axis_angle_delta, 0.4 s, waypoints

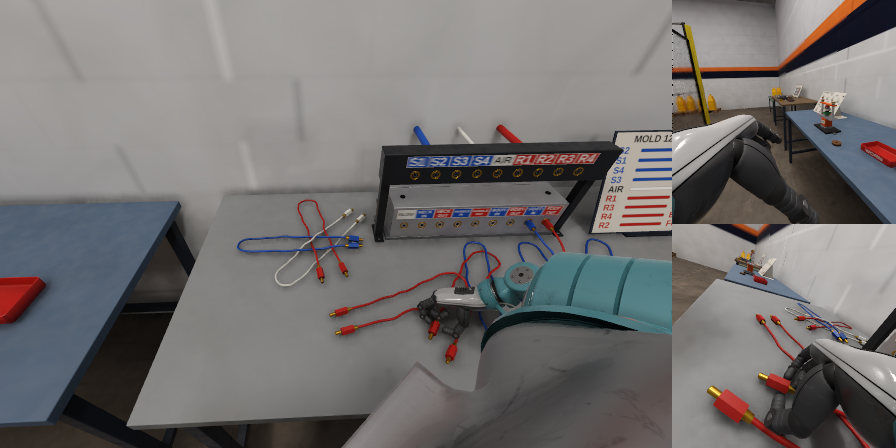R 195 -450 821, -2 39 -92, 97 23 8, 14, tips 17 26 106, 17 67 108, 6 43 74. L 394 476 1064, 68 -21 -70, -52 -82 -25, 72, tips 15 12 123, 16 -106 124, 6 -44 74. Base. Head -42 42. Camera 105 -56 1449, 55 -50 -67, -67 -74 0

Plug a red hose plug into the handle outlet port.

right rotation: 0.43 0.86 -0.29 0.4; gripper: 0.5; thumb: 0.0 0.5 0.0; index: 0.1 -0.9 0.0; middle: 0.0 0.0 0.0
left position: 0.0 0.0 0.0; rotation: -0.86 0.40 -0.33 0.5; thumb: 0.0 0.0 0.0; index: 0.0 0.0 0.0; middle: 0.0 0.0 0.0
base: 0.0 -0.1 0.0
head: 0.1 0.0
